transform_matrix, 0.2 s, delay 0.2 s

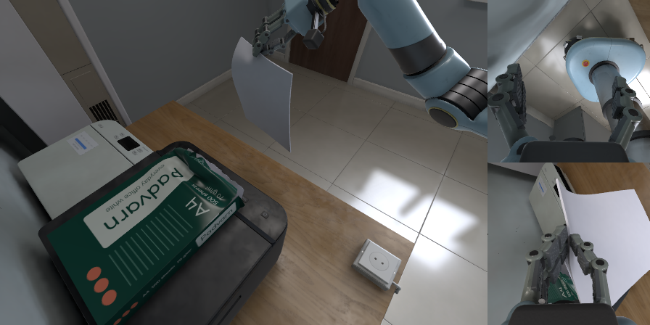R 527 -744 1230, 71 -24 -66, -70 -16 -69, 3. L 283 241 759, 0 0 -100, 0 -100 0, 104. Camera 586 -201 1471, -1 -65 -76, -100 6 -4
right matrix: -0.064 -0.705 0.706 0.527 -0.957 -0.157 -0.244 -0.744 0.283 -0.692 -0.664 1.230; gripper: 0.003
left matrix: 1.000 0.000 -0.001 0.283 0.000 -1.000 0.000 0.241 -0.001 0.000 -1.000 0.759; gripper: 0.104

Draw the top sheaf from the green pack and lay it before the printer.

right matrix: -0.320 -0.725 0.610 0.532 -0.904 0.041 -0.425 -0.753 0.283 -0.687 -0.669 1.214; gripper: 0.000
left matrix: 1.000 0.000 0.000 0.283 0.000 -1.000 0.000 0.241 0.000 0.000 -1.000 0.759
